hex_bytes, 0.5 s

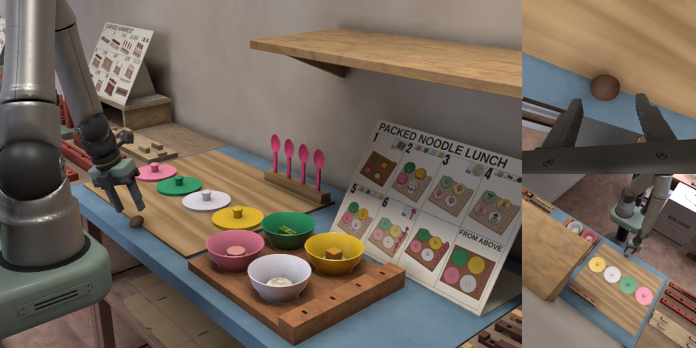R -335 590 1326, 28 95 9, 89 -23 -39, 56. Base. Camera 650, -1 36 93, 100 2 0

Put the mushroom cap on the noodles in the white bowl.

7FF7EA80E8008008007CA800800800
